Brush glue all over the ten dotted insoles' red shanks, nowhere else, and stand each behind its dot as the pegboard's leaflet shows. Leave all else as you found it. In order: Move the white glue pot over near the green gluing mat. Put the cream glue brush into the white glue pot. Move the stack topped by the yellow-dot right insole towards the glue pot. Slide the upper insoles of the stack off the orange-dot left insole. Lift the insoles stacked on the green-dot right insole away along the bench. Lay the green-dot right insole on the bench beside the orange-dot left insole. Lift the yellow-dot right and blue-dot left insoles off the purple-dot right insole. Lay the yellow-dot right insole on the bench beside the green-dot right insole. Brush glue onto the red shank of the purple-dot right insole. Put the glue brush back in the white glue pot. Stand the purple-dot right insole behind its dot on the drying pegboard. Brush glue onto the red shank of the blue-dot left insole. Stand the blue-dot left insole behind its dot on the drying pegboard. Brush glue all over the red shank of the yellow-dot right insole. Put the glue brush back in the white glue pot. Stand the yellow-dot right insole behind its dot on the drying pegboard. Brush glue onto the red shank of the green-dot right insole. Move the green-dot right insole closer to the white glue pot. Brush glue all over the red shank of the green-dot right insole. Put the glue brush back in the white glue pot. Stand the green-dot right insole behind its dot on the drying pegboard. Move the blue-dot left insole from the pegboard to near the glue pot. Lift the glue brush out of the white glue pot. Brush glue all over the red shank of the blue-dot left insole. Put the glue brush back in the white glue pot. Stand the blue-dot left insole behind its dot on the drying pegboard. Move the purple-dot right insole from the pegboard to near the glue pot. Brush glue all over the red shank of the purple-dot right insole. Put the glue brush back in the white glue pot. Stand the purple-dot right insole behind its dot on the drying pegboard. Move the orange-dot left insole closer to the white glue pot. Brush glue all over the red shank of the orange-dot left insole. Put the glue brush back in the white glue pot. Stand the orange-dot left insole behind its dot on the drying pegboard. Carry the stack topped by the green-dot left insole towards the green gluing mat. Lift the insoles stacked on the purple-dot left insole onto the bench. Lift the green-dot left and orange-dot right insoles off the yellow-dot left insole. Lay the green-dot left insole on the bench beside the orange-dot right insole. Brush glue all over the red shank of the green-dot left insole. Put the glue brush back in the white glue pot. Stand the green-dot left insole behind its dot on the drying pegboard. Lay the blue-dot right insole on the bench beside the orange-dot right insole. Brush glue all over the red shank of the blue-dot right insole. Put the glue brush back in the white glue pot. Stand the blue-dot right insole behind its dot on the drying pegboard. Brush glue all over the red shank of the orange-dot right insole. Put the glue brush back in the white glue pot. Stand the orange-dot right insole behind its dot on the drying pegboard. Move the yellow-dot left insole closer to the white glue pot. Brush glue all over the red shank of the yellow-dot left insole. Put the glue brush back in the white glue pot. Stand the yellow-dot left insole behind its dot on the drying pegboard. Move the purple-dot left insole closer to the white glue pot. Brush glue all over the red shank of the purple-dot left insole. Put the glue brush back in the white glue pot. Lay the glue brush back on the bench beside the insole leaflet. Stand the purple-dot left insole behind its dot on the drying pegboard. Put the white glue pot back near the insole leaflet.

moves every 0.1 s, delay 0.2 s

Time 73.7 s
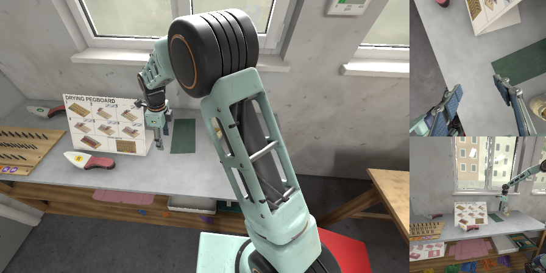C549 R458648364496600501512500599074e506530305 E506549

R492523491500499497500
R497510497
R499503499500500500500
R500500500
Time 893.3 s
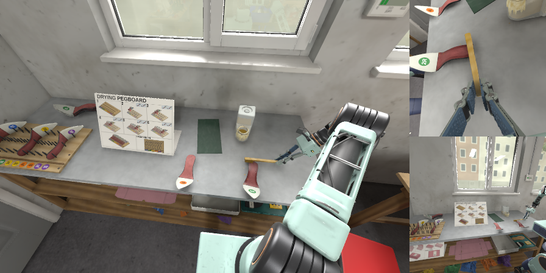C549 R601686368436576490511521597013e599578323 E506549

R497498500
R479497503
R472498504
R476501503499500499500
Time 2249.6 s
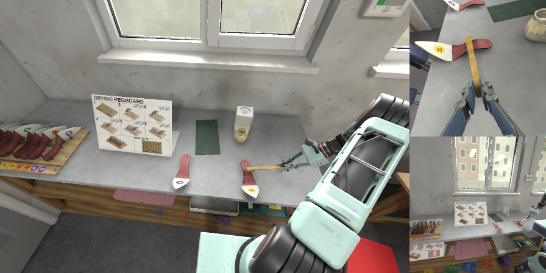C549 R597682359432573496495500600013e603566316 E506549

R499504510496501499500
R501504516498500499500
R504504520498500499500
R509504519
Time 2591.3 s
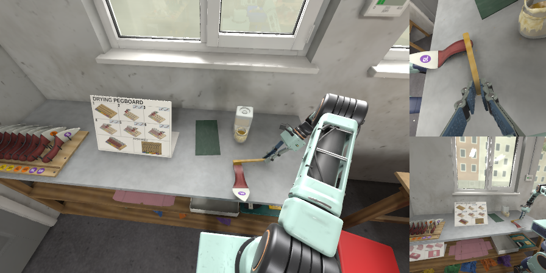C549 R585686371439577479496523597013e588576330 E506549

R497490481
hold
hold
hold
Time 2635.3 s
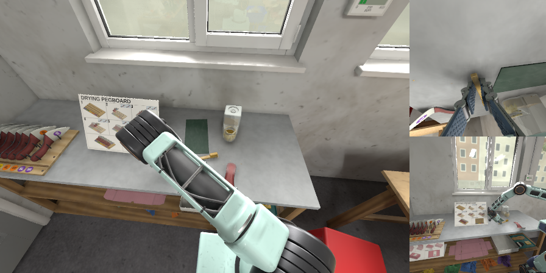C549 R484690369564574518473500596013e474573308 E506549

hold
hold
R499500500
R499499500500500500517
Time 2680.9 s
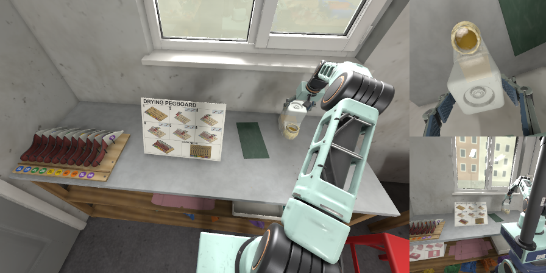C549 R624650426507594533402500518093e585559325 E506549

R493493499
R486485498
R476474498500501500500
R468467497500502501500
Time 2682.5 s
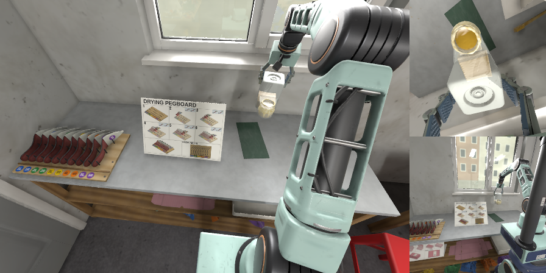C549 R578606422509594532403500526093e558528313 E506549

R463464497501502500500
R463464497501502500500
R464463497500502501500
R467467498
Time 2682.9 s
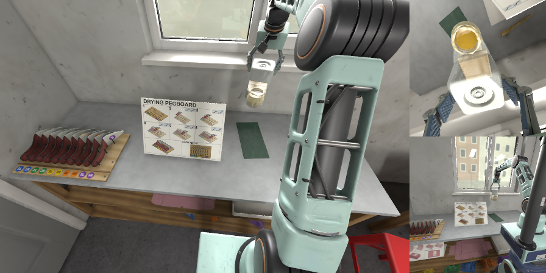C549 R562590421510594532404501529093e550524310 E506549

R474474499500501500500
R483483498
R492491499
hold
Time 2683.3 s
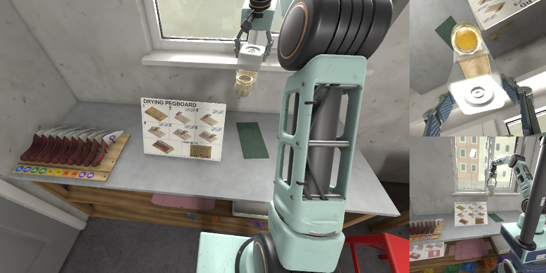C549 R548576420511594532405500531093e544524310 E506549

hold
hold
hold
hold
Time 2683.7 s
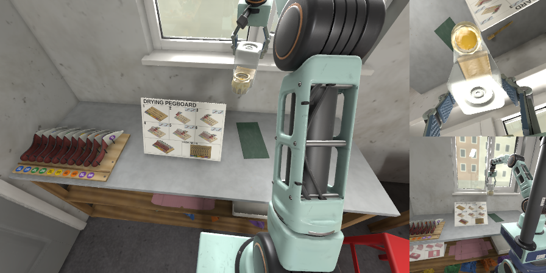C549 R546574419511594532405500531093e543524310 E506549

B500502500
B500505500
B500507500
B500509500
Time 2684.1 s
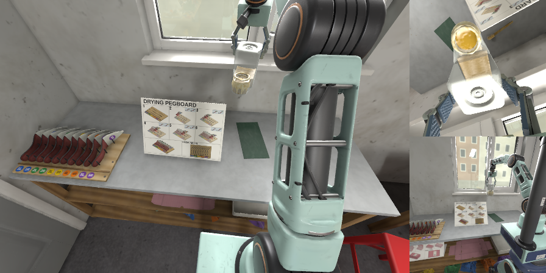C549 R546574419511594532405500531093e543524310 E506549

B500512500
B500514500
B500516500
B499519500
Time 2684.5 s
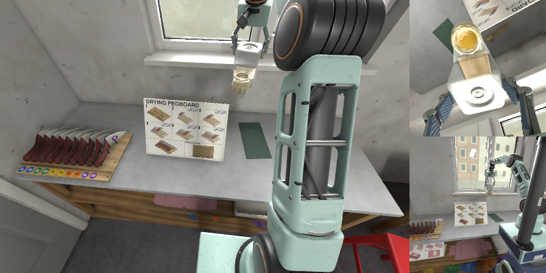C549 R546574419511594532405500531093e542524310 E506549

B499521500
B500523500
B500524500
B500527500
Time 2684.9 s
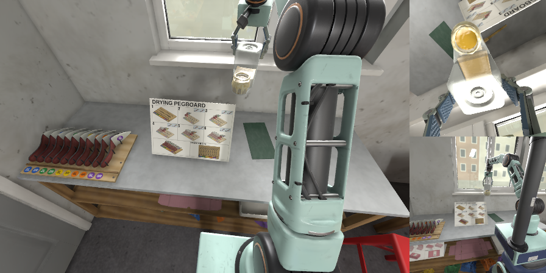C549 R546574419511594532405500531093e542524310 E506549

B499528500
B499530500
B500532500
B500534500
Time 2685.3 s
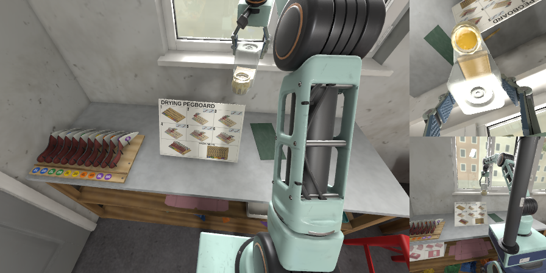C549 R546574420511594532405500531093e543524310 E506549

B500535500
B499536500
B499536500
B499537500
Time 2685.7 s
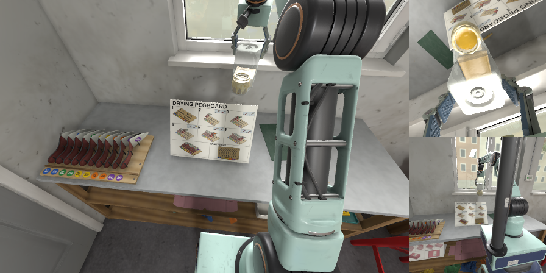C549 R546574419511594532405500531093e543524310 E506549

B500538500
B500539500
B499540500
B499540500
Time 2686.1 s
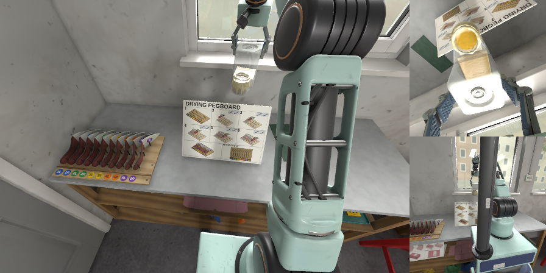C549 R546574420511594532405500531093e543524310 E506549

B500540500
B500539500
B499539500
B499539500
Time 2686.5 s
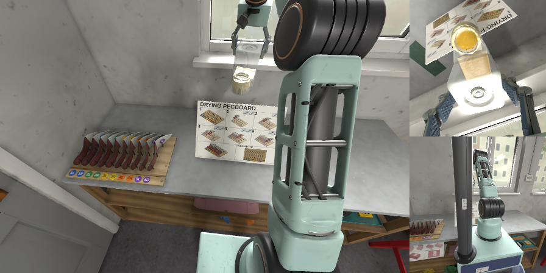C549 R546574420511594532405500531093e543524310 E506549

B499539500
B500538500
B500536500
B500536500
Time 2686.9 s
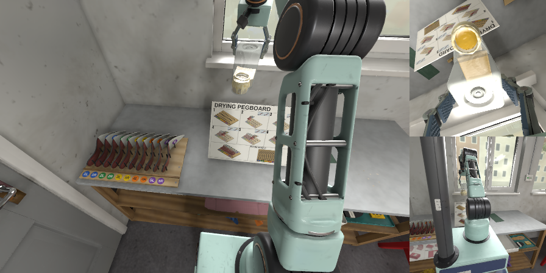C549 R546574420511594532405500531093e541524310 E506549

B499535500
B499534500
B499532500
B500530500
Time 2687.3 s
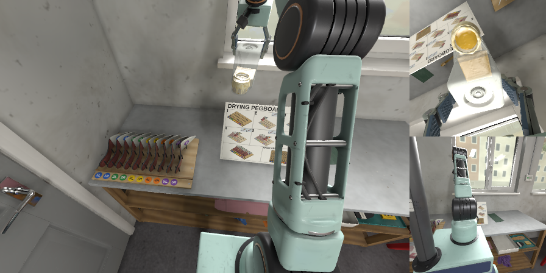C549 R546574419511594532405500531093e543524310 E506549

B500529500
B500527500
B499525500
B499524500
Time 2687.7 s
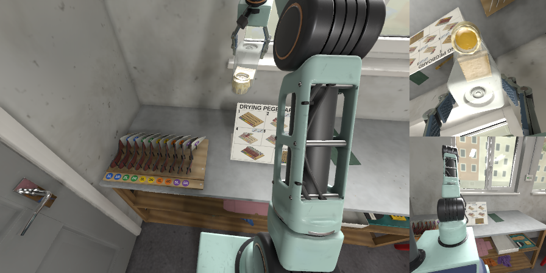C549 R546574420511594532405500531093e541524310 E506549

B500522500
B500519500
B500517500
B500515500
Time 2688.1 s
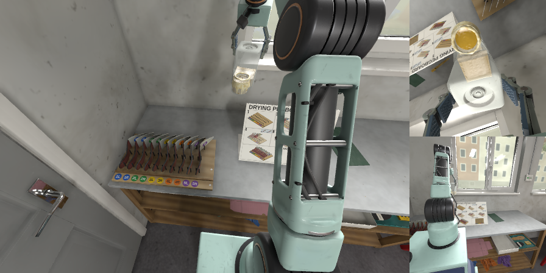C549 R546574420511594532405500531093e543524310 E506549

B500512500
B500509500
B500507500
B500505500
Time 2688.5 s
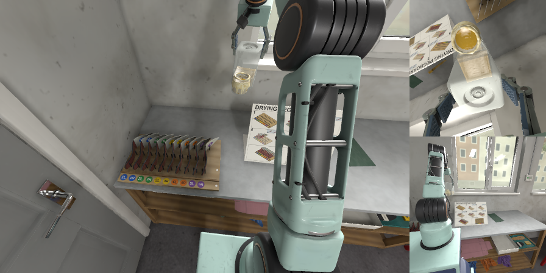C549 R546574420511594532405500531093e543524310 E506549

B500503500
hold
hold
hold
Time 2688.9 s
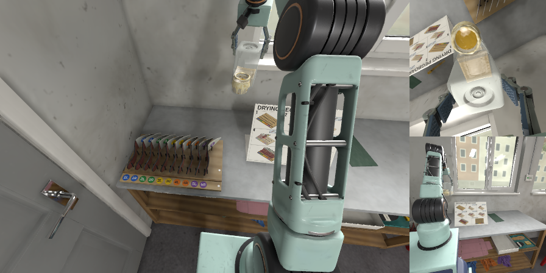C549 R546574419511594532405500531093e543524310 E506549

hold
hold
hold
hold
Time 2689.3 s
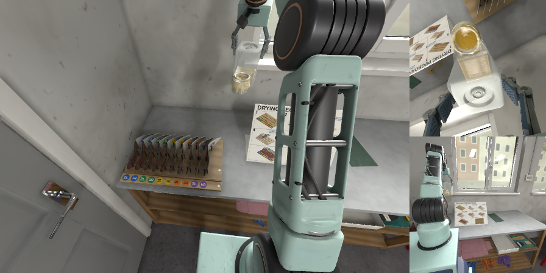C549 R546574419511594532405500531093e543524310 E506549

hold
hold
hold
hold
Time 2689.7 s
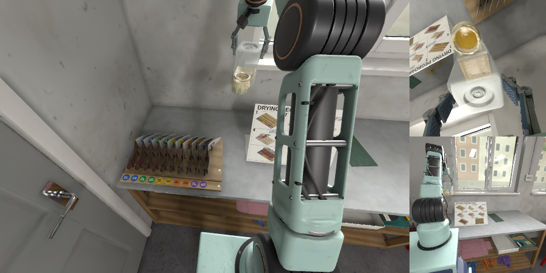C549 R546574419511594532405500531093e543524310 E506549

hold
hold
R500507503
R500517507
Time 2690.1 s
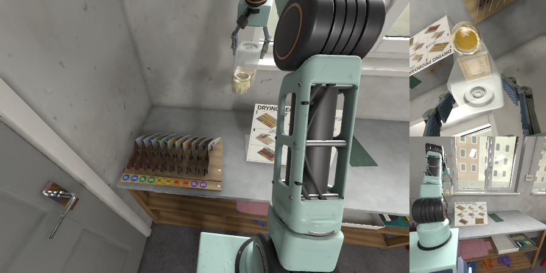C549 R546574419511594532405500531093e543524310 E506549

R500531513
R500540516
R500546518
R500547519
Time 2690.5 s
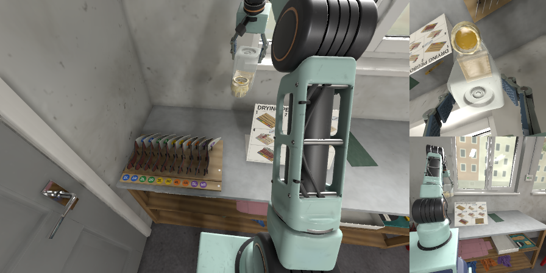C549 R546582423511594532405500531093e543526313 E506549

R500546519
R500545519
R500546519
R500547519
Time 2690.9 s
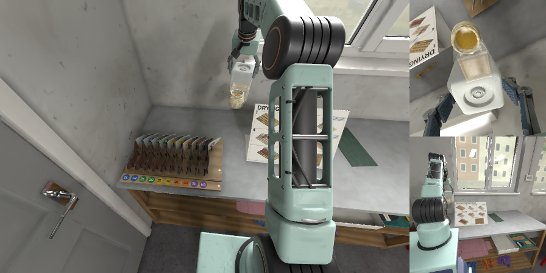C549 R546601430511594532405500531093e543534321 E506549

R500546519
R500545519
R500546519501499500500
R500545518
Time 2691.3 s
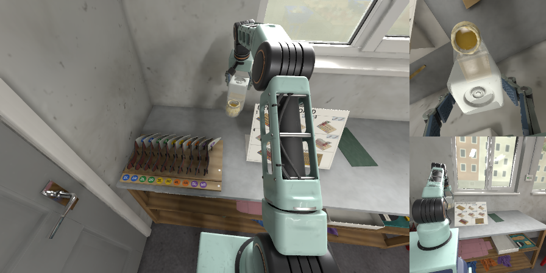C549 R546625440511594532405500531093e542546330 E506549

R500541515
R500534512
R500526507
R500520502
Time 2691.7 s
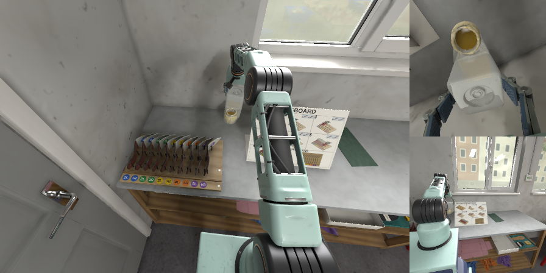C549 R546645448511594532405500531093e542563338 E506549

R499516500
R499514499
R500508499
hold
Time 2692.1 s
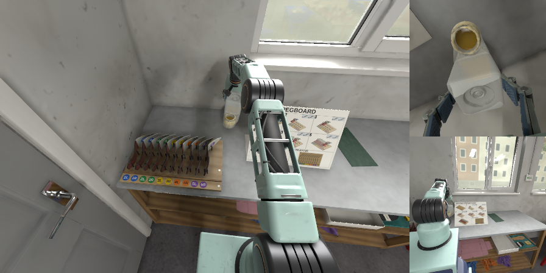C549 R546655450511594533405500530093e542570341 E506549

hold
hold
hold
hold
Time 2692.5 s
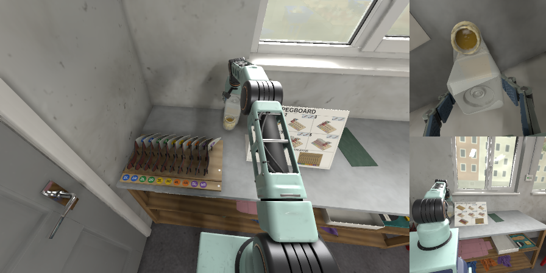C549 R546658450511594533405500530093e542572341 E506549

hold
R499497499
hold
hold
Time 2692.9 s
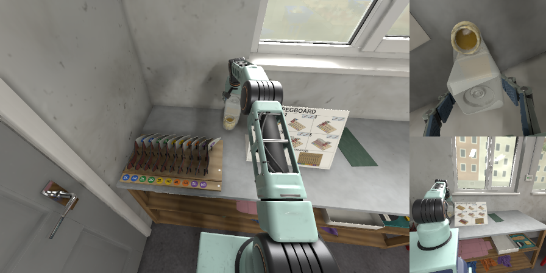C549 R546658450511594533405500530093e542571341 E506549

hold
hold
R500500499
R500502499
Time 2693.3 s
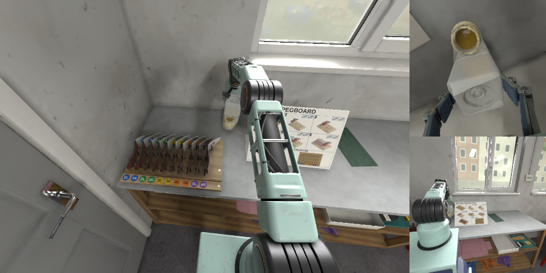C549 R546658450511594533405500530093e541571341 E506549

R500504500
R500504500
R500504499
R500503499
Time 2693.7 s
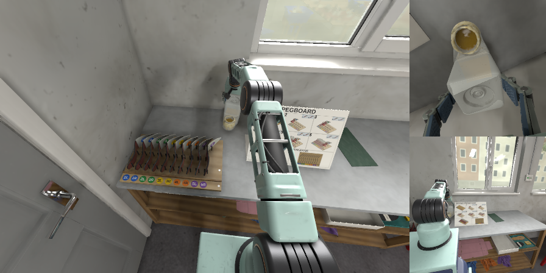C549 R546660450511594533405500530093e541572341 E506549

R500503500
R500504500
R500505499
R500504499
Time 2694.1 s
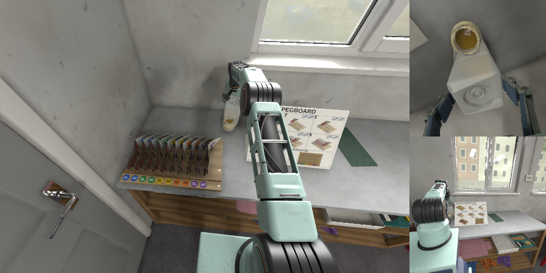C549 R546662450511594533405500530093e541573342 E506549

R500499500
hold
hold
R500498499
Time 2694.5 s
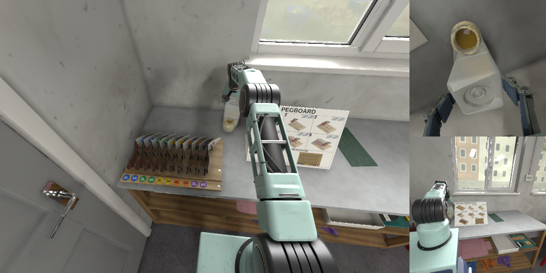C549 R546663450511594533405501530093e541574342 E506549

hold
hold
hold
hold
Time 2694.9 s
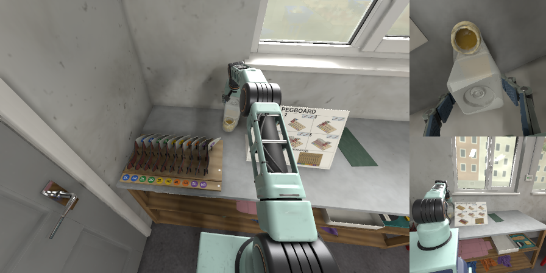C549 R546663450511594533405500530093e541573342 E506549

hold
hold
hold
hold
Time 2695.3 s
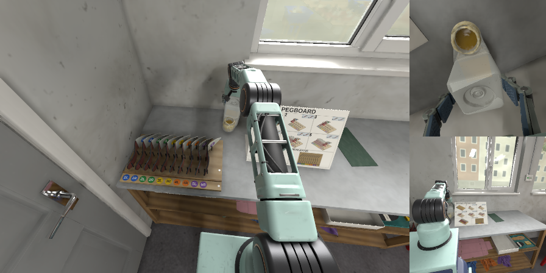C549 R546663450511594533405500530093e541573342 E506549

hold
hold
hold
hold
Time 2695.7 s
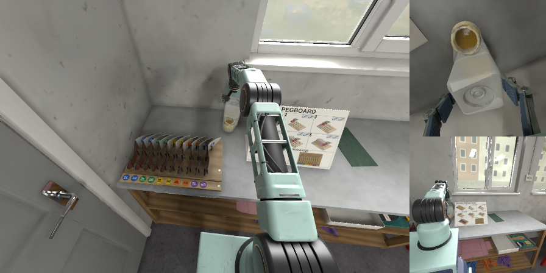C549 R546663450511594533405500530093e541573342 E506549

hold
hold
hold
hold
